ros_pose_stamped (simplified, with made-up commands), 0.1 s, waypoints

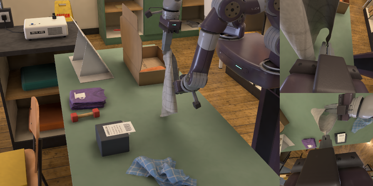R 425 -40 340, 11 0 -99, -5 100 -1, 2. L 366 -21 146, -1 -79 -62, -100 1 1, 7. Base. Camera 847 1189 815, -22 -86 -47, -97 25 -1
right_pose: {position: {x: 0.4247, y: -0.0404, z: 0.3403}, orientation: {x: -0.027, y: 0.998, z: -0.001, w: 0.057}}
right_gripper: {position: 0.0017}
left_pose: {position: {x: 0.3656, y: -0.0215, z: 0.1455}, orientation: {x: 0.633, y: -0.639, z: 0.306, w: 0.313}}
left_gripper: {position: 0.0065}
base: {forward: 0.0000, left: 0.0000, turn_left: 0.000}

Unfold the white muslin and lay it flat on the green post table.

right_pose: {position: {x: 0.4241, y: -0.0403, z: 0.3403}, orientation: {x: -0.021, y: 0.998, z: -0.001, w: 0.058}}
right_gripper: {position: 0.0004}
left_pose: {position: {x: 0.3658, y: -0.0210, z: 0.1456}, orientation: {x: 0.636, y: -0.640, z: 0.302, w: 0.308}}
left_gripper: {position: 0.0000}
base: {forward: -0.0003, left: -0.0010, turn_left: 0.000}
